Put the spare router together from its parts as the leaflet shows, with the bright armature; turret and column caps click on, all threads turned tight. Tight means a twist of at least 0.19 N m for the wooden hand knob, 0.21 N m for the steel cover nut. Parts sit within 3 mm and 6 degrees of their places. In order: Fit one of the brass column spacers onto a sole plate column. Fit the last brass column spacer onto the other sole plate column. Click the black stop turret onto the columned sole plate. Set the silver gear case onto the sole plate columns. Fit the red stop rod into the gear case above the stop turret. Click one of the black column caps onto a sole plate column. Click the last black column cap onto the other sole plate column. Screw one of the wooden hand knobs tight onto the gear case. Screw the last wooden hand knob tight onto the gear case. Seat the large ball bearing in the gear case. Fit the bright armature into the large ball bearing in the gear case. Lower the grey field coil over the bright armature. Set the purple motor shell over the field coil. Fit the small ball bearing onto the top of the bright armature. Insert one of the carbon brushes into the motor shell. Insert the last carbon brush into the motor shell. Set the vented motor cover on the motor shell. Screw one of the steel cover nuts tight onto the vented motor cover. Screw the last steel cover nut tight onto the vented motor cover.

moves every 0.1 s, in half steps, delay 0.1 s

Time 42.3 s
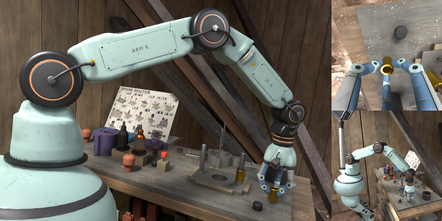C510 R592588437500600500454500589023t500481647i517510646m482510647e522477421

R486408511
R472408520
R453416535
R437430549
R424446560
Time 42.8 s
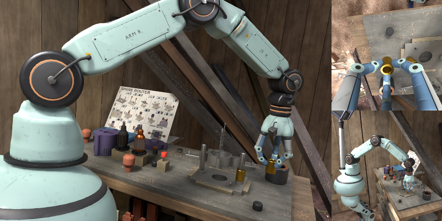C510 R586566441500600500454500589023t500481647i517510646m482510647e512461422

R420458565
R417468566
R416474567
R415478569
R415480569
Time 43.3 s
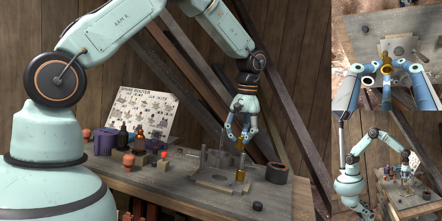C510 R564555458501600499454501589023t500481647i517511646m482510647e496447428

R417486566
R422494561
R440510548
R460524529i484489490
R481530515501502503500
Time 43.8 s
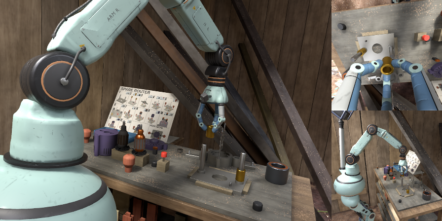C510 R542553475500600499454501589023t500481647i517511646m482510647e483442434

R496526504
R500516500
hold
hold
hold
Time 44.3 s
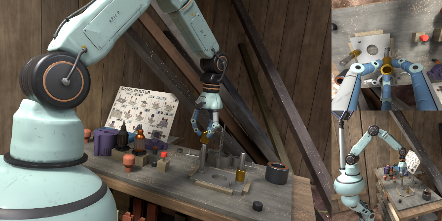C510 R541558476499600499455500589023t500481647i517510646m483510647e485443435

hold
R501502498502498496500
R501504498501498494500
R498508499
R500514500
R501516498
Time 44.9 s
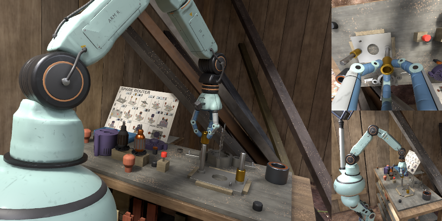C510 R541560476502600500454501589023t500481647i517510646m483510647e484444436

R501512498
R500506500
hold
hold
R500504500
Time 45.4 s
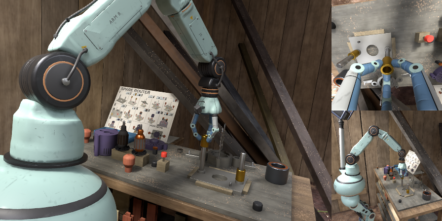C510 R541562476502600500454501589023t500481647i517510646m483510647e485444436

R500510500
R500524500
R500542500
R500564500
R500576500
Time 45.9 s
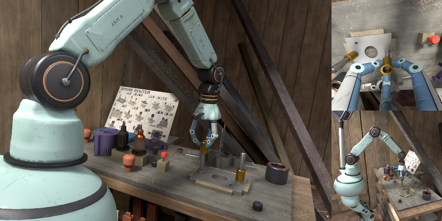C510 R541569476502600500454501589023t500481647i517510646m483510647e487447438

R500572500
R500556500
R500536500
R500522500
hold
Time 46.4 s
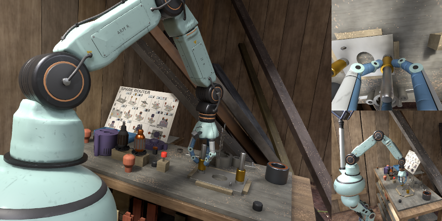C510 R541584476502600500454501589023t500481647i518510646m483510647e493456443

R500502500
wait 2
Rt500511495i487492494m514491493
Rt500504498i496497498m505497498
Rt500499500i501500500m499501500
Rt500497500i503501500m497502500
Rt500495500i504502500m496502500
Rt500492500i506504500m495503500
Rt500495500i503502500m496502500
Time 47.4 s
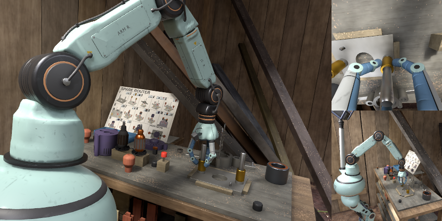C510 R541585476502600500454501589030t500478647i521511646m480512647e493456443

hold
Rm500500499
hold
hold
R500488500
R500474500
